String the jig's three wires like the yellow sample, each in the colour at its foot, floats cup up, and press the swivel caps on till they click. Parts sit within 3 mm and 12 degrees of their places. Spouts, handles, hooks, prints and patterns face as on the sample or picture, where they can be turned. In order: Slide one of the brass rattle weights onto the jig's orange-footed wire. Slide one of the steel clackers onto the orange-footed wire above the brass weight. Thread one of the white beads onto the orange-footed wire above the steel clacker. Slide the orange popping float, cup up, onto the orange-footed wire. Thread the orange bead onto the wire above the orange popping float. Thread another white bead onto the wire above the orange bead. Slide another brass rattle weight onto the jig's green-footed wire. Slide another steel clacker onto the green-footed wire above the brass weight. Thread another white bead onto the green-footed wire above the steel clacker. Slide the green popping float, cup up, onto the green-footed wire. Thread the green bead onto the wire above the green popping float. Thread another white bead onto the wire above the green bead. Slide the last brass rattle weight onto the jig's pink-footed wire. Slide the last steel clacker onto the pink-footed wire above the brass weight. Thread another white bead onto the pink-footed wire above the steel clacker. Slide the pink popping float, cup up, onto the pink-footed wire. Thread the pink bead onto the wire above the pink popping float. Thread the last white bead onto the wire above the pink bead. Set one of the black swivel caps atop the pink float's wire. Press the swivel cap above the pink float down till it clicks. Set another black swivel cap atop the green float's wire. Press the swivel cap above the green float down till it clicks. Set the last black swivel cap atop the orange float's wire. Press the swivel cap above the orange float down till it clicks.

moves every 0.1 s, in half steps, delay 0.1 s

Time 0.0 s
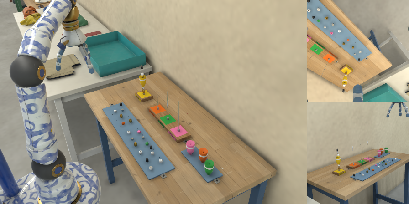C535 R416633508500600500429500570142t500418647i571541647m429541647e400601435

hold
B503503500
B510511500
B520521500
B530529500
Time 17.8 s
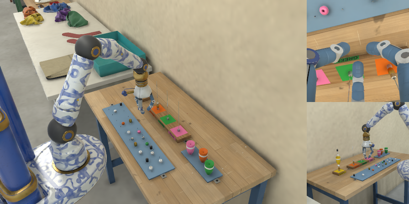C535 R473722551501600501527499596027t500478646i519511646m481511647e430612499

R430536434
R434534437
R446528448
R464520465
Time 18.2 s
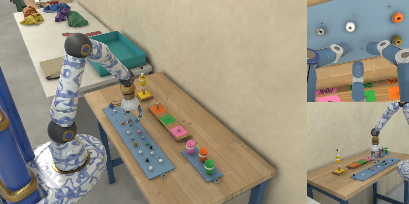C535 R456731535501600500527500596028t500478646i519511646m481511647e423608494

R482510482
hold
hold
hold
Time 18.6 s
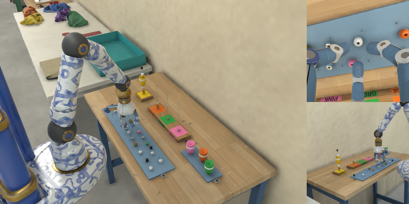C535 R453733532500600500527500596028t500478646i519511646m481511647e421607492

R498518500
R496536499t500502500i498499500m503498500
R498540502t500505500i496498500m504497500
R500536500m504497500
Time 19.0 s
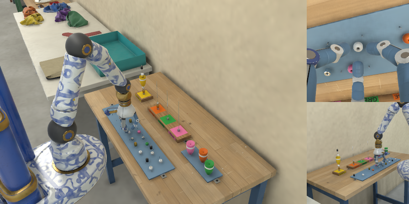C535 R452738532500600500527500596025t500479646i519511646m483510647e423608494

R500524500t500505500i496498500m505497500
R500510500t500505500i496498500m505497500
R498502500t500505500i496498500m505497500
Rt500505500i496497500m505497500
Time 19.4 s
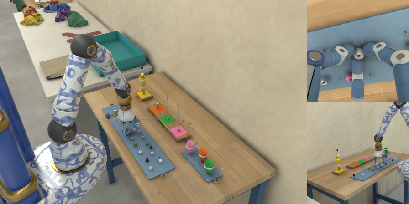C535 R452742532500600500527500596013t500486647i514508647m488507647e426610498

Rt500502499i498498499m503498498
R500502500t500505497i492495496m508496495
R500500500t500509494i487493492m513493491
R500486500t500510495i486492492m514493492
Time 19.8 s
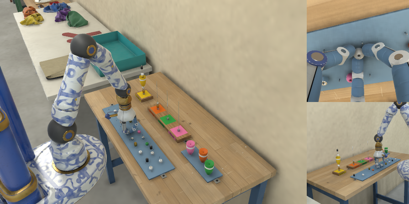C535 R452742532500600500527500596010t500487646i513508647m489506646e426610498

R502470502
R507446507m513494493
R512428516
R524420529
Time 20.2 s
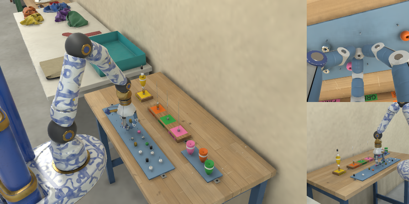C535 R453734533500600500527500596009t500488646i513507646m490505646e423608494

R537422543
R545426554
R549430559
R548432561
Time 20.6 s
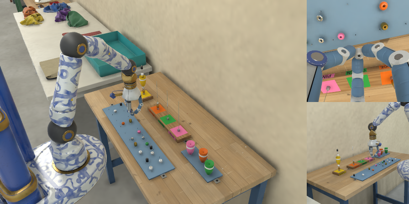C535 R461717543500600500527500596009t500488646i513507646m490505646e420606491

R548432561
R548432561
R550432561
R552436563
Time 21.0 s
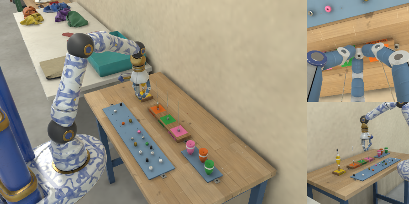C535 R472702556500600500527500596009t500488646i513507646m490505646e424609496

R554442566
R557452570
R559464570
R549482559
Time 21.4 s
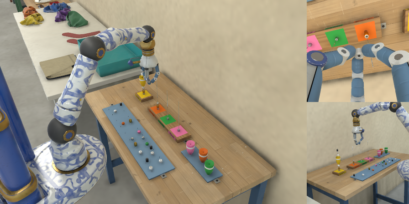C535 R483690570500600499527501596009t500488646i513507646m490505646e432616505

R535496543
R519500523
hold
hold
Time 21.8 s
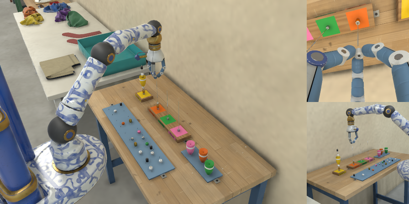C535 R490688578500600499527501596009t500488646i513507646m490505646e439626514

hold
R502514498
R504526499i486492491m512495493
R504528499
